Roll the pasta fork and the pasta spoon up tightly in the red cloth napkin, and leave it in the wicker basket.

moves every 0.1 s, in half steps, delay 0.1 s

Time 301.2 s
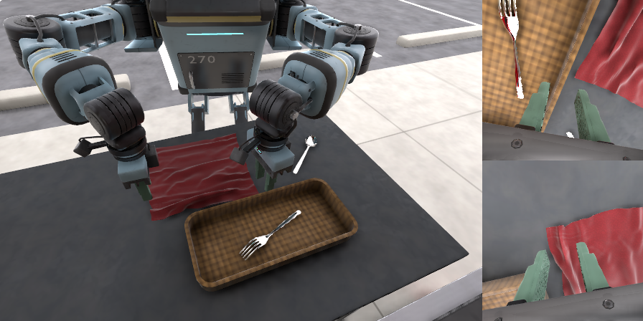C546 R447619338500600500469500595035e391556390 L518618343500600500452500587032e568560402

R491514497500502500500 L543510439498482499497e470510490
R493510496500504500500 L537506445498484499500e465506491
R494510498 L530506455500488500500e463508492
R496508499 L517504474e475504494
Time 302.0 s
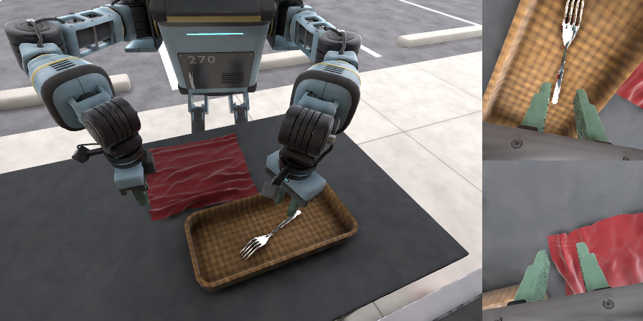C546 R445622337500600500472500596035e390558390 L528620329500600500440500580029e558563399

L478562478500494500497
L475578479
L484570484500496500500
L492562491
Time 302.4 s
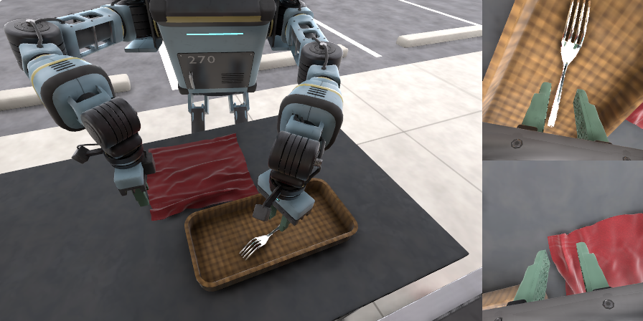C546 R445622337500600500472500596035e390558390 L524632325500600500437500578029e549569398

L497548497
L498528499
L501510498
hold
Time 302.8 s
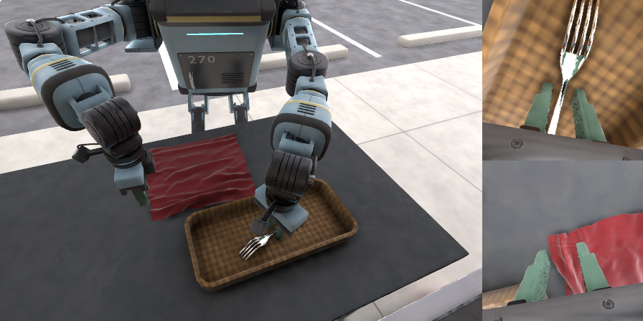C546 R445622337500600500472500596035e390558390 L523640324500600500437500577026e542575398

hold
hold
hold
L501504498498500499474
hold
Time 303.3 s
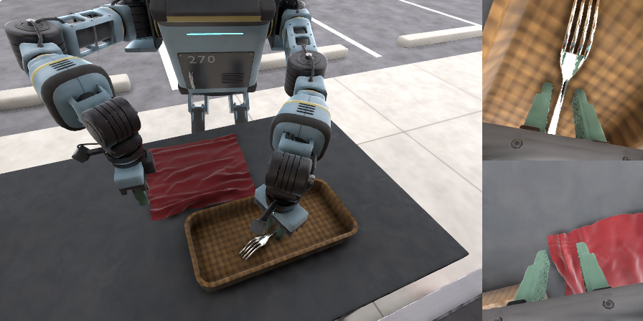C546 R445622337500600500472500596035e390558390 L523640324500600500437500577026e542575398

L501504498500500500500
hold
hold
hold
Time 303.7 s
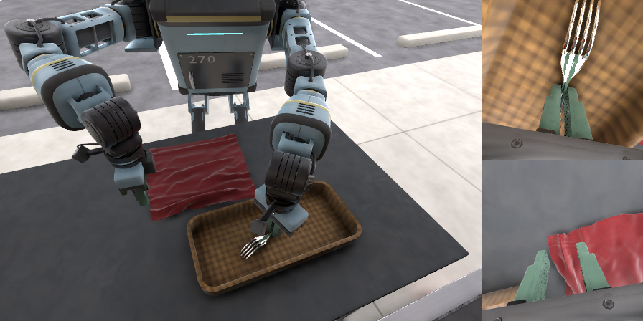C546 R445622337500600500472500596035e390558390 L523640324500600500437500577006e542575398

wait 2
R484498505 L500472500
R467494512 L497440501
R449490519 L494416504500502500500
R442488523 L485416512500504500500e527450501
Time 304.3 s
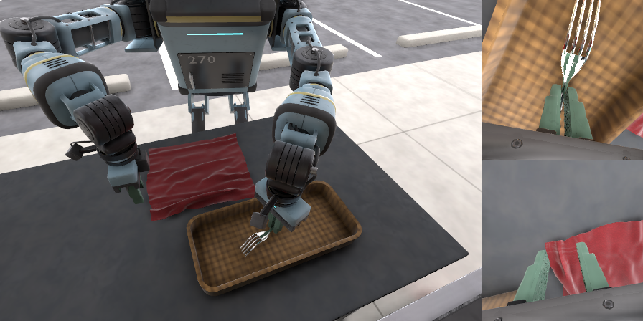C546 R440621338500600500472500596035e386558391 L523632324500600500437500577006e544572398

R438488522 L462438532500510500500e537454502
R440488522 L438464553500516500500e541470503
R437488524 L419478568502522501500
R431488526 L405484578502526501500
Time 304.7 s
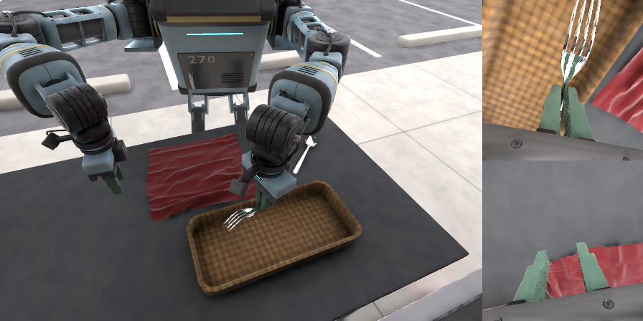C546 R427619343500600500472500596035e375556397 L513621332501600499444501583006e552563398

R431488524 L397490584500528500500
R438488522 L393498587500528500500
R451490520 L396504586502528501500e468498496
R461492515 L398506584502528501500e461494498
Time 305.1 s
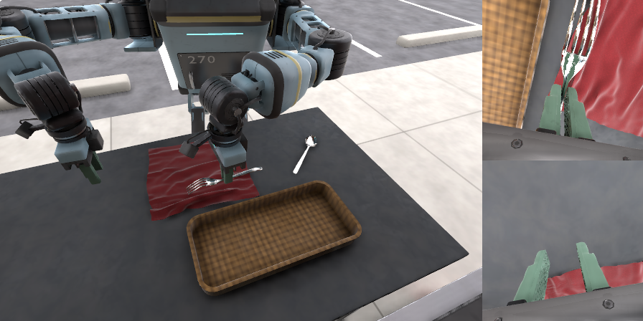C546 R413616348500600500472500596035e363556405 L491619350501600499462501593006e552562398

R474496508 L410504574502526501500
L428504558502520501500
L454504537500512500500
L480500515
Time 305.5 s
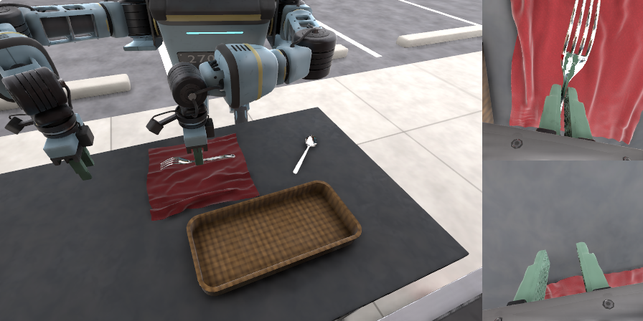C546 R409615350500600500472500596035e359556408 L474620365501600500478500598006e543561398

hold
hold
hold
hold
hold
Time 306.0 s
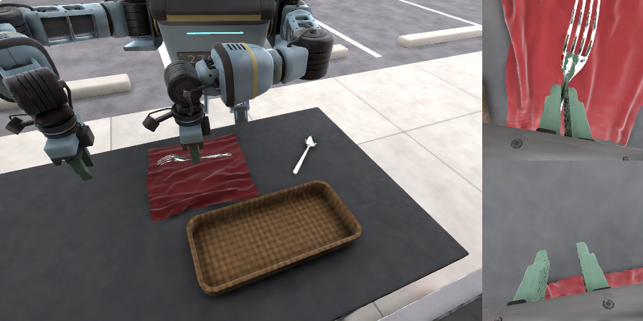C546 R409615350500600500472500596035e359555408 L472620365500600500479500598006e542561398

L501500498
hold
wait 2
L500532500
L500564500
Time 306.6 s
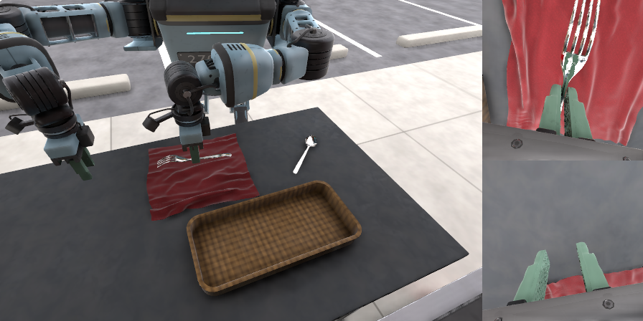C546 R409615350500600500472500596035e359555408 L472620365500600500479500598006e542561398

L500578500e498538499
L501568498e498532499
Re500496500 L500558500e497528501
L500544500499500502512
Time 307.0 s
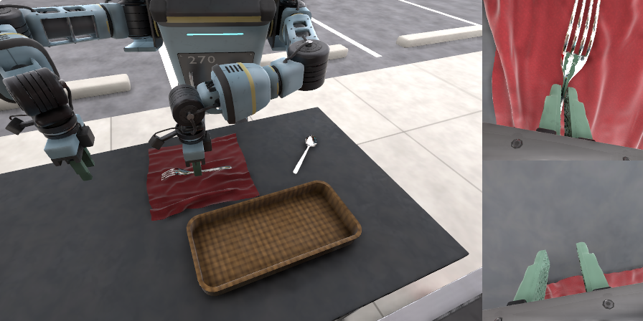C546 R409616350500600500472500596035e359556408 L473634365501600500479500598006e541569398

L500526500
hold
hold
hold
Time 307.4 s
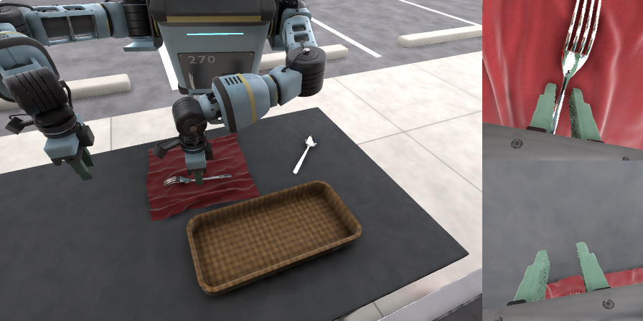C546 R409615350500600500472500596035e359555408 L472641365500600500479500598018e541572398

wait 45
L500496500
L500468500
L502438501
L506420502500498500500
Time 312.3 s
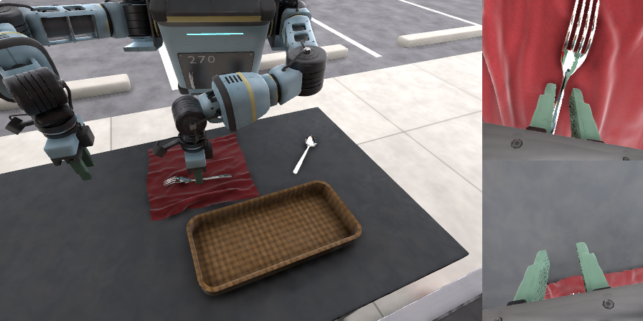C546 R409615350500600500472500596035e359555408 L472636365500600500479500598018e542569398

L518420508500496500503e523454499
L556432523500484500500e564454504
L596452536500472500500e603464513
L618474545502468501500e625478524
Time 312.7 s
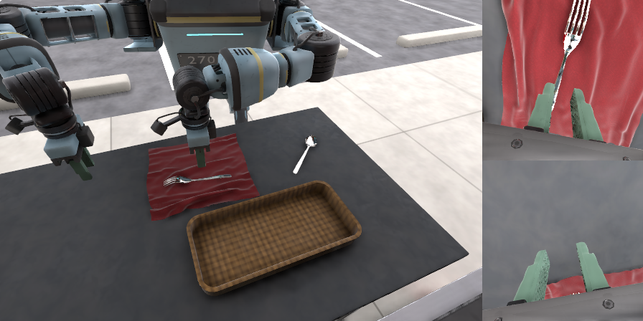C546 R409616350500600500472500596035e359556408 L478622367500600499474501597021e549562398

L625492550502466501503
L627504550503464499500
L627504548501464498500
L629506551500464500500e620500569
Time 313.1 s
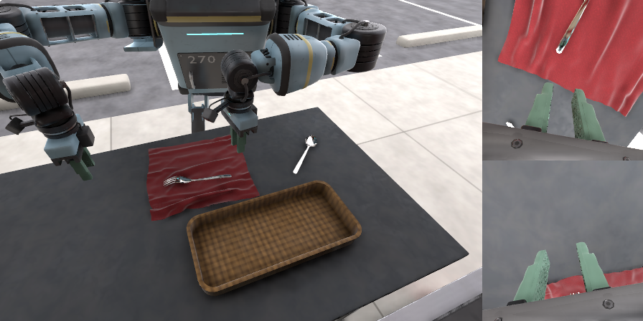C546 R409615350500600500472500596035e359555408 L507618379500600499448500585024e582559408

L629508551502462501505e615498580
L627506550502462501500
L625508550503464499500
L623506547503466499500
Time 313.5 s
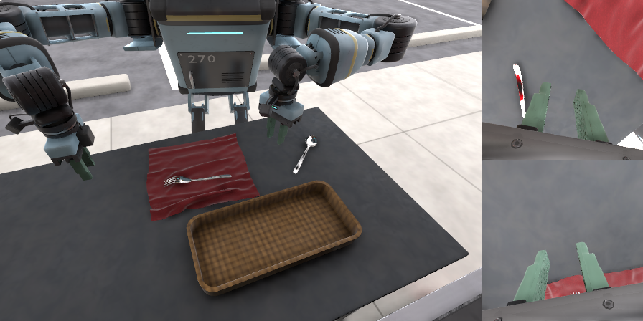C546 R409615350500600500472500596035e359555408 L531619388499600499429500571029e600559422

L616506545501468498503
L593504537500474500500
L565502526500482500500
L534500513501490498500
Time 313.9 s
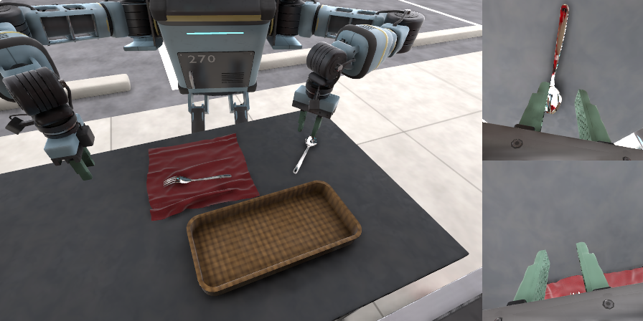C546 R409615350500600500472500596035e359555408 L554620398500600499415500552032e616562444

hold
hold
hold
L487520481e492498479
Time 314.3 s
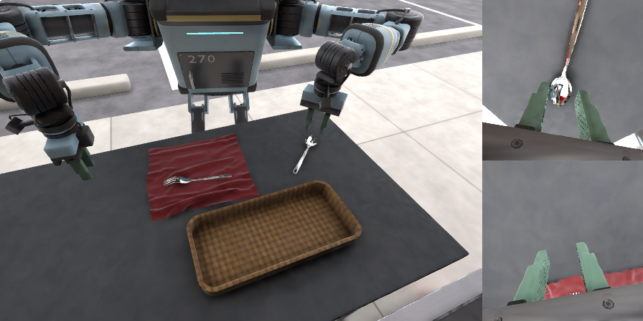C546 R409615350500600500472500596035e359555408 L558620399500600500413501549032e618562448

L478540465500502500497
L477552467
L482556477
L491558489
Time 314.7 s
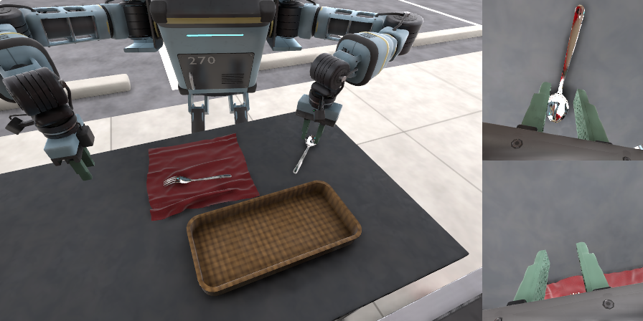C546 R409615350500600500472500596035e359556408 L555627394501600500413501549029e615564441

L499552496
L500548500
L500542500
L500524500
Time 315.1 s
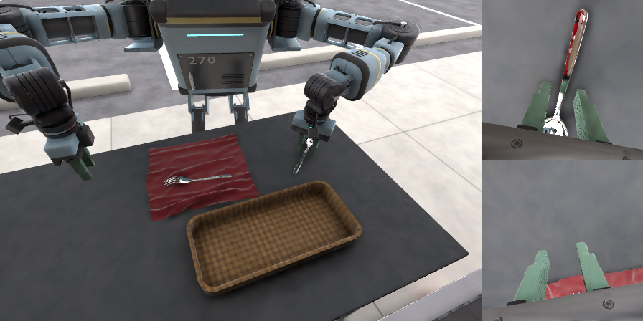C546 R409615350500600500472500596035e359556408 L554640393501600500413500549029e613570439

L500508500
hold
hold
L500508500500500500471
hold
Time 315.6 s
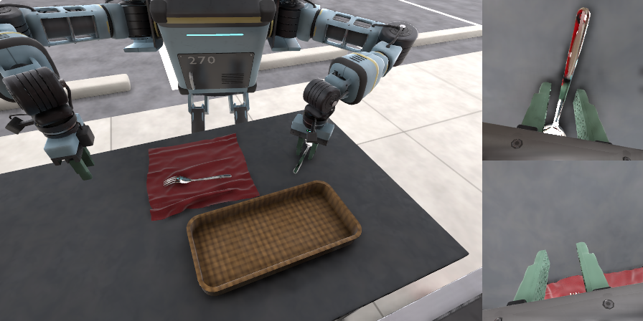C546 R409615350500600500472500596035e359556408 L554641393500600500413500549029e613570439

hold
hold
hold
hold
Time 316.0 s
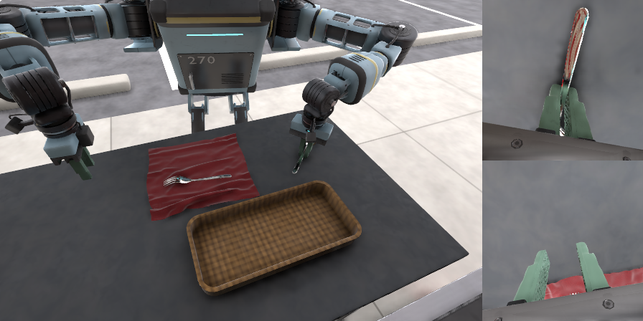C546 R409615350500600500472500596035e359556408 L553641393500600500413500550007e613570438

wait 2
R510502495 L504476499e504484506
R522502490 L504446499e506474508
R531502489 L501422498e503468505
R533504490 L492420499502502501500e497468497
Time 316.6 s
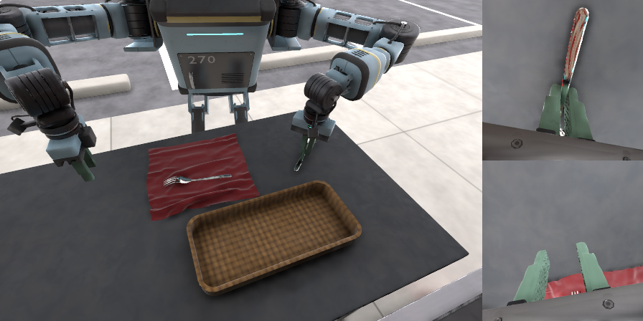C546 R412615349500600500472500596035e362555406 L554634393500600500413500549007e614566440

R538504487 L456426492500512500500e479466468
R545506483 L420440482500522500500
R546508482 L392462475501530498500
R549506480 L378478473500536500500
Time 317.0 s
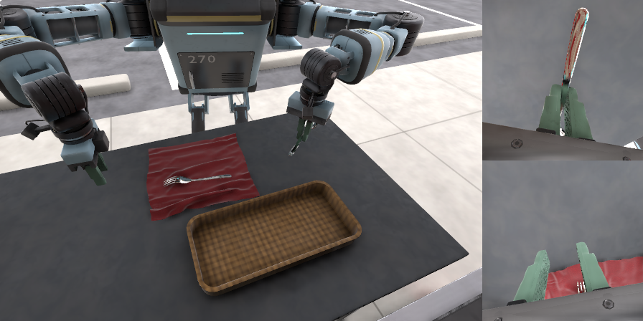C546 R419617346500600500472500596035e367555402 L545621391500600500417500556007e610561433

R548510482 L374492473500538500500e409488411
R547512484 L374498473500536500500e402488419
R547514484 L375500471500536500500e395494428
R548516482 L372502473499536502500e388502436
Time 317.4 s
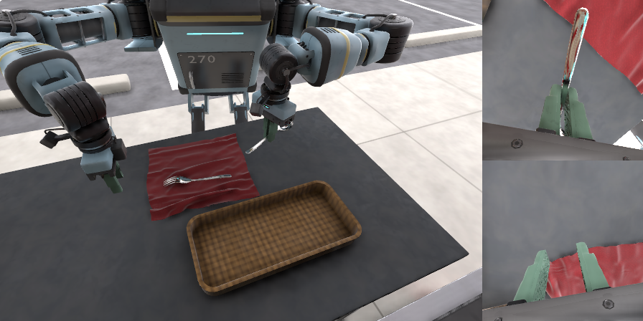C546 R431619342500600500472500596035e378556395 L516618384501600500438500578007e584558410

R544518483 L372504473499536502500e385508445
R539518485 L374510473500536500500e384512455
R533516488 L378522473500536500500e383516466
R528518490 L387534473499534502500e388522476
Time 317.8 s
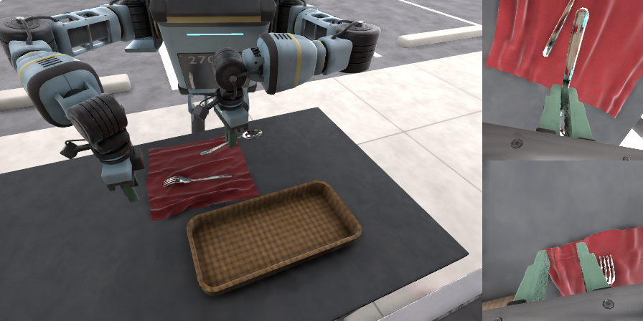C546 R440623339500600500472500596035e386559391 L489619378501600500461500592007e558560399

R524516491 L406538478499528502500e403522487
R519514494 L432536484497520501500
L463524490497510501500
R502506501
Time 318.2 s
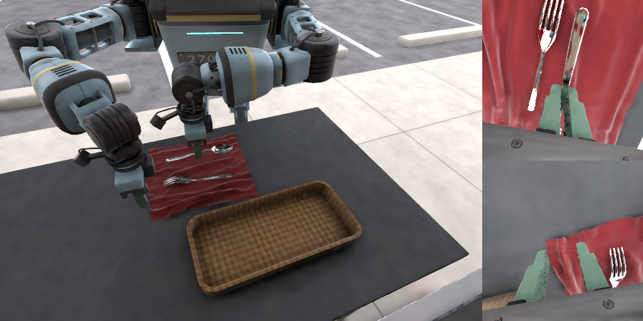C546 R445626337500600500472500596035e390560390 L470627374500600500479500598007e543564398

hold
hold
L506520489500502500500
L506540481
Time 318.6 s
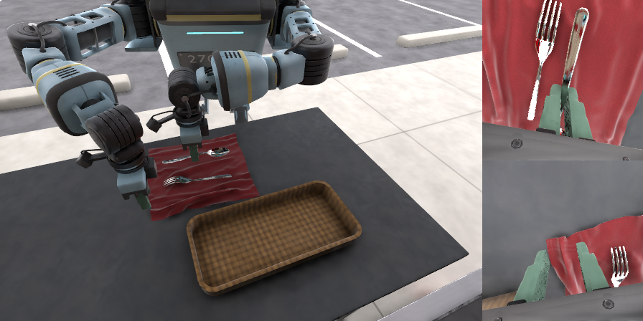C546 R445626337500600500472500596035e390560390 L470627374500600500479500598007e543564398

L506548483501502498500
L504544489
L502538494
L501532498500500500510
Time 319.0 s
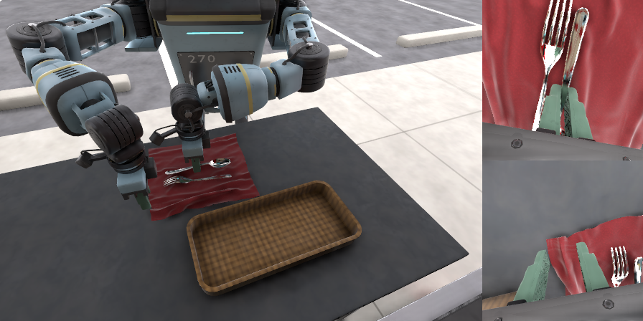C546 R445626337500600500472500596035e390560390 L471636370500600500481500598007e542570398

L500518500500500500507
hold
hold
L500496500
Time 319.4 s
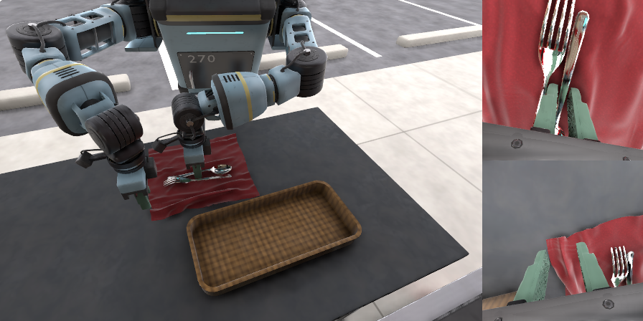C546 R445626337500600500472500596035e390560390 L471641370500600500481500598014e541572398

L500472500
L505446497500500500504e509466497
L525434489500498500500e526458498
L547438480500496500507e542462501
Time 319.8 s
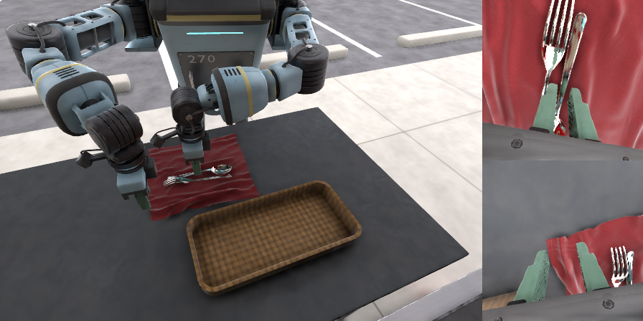C546 R445626337500600500472500596035e390560390 L472633370500600500481500598018e544567398

L575454464500494500500
L595480454500494500507
L602500452502492501500
L597508454500492500503
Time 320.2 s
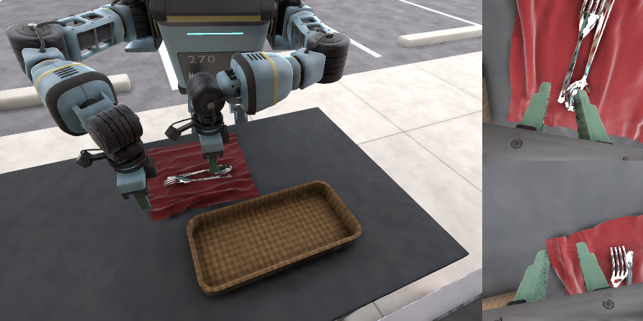C546 R445626337500600500472500596035e390560390 L486625363500600500477500597032e554564399

L580510461500494500500e549498512
L561508469500496500500e533496509
L533504483e514500502
L510502495e506502502
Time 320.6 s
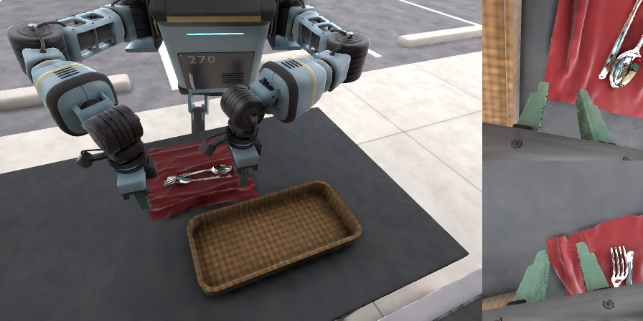C546 R445626337500600500472500596035e390560390 L505627354500600500472500596035e566564401

Le500502500
hold
R504504501 L499504502
R516518503 L500522500498500499500
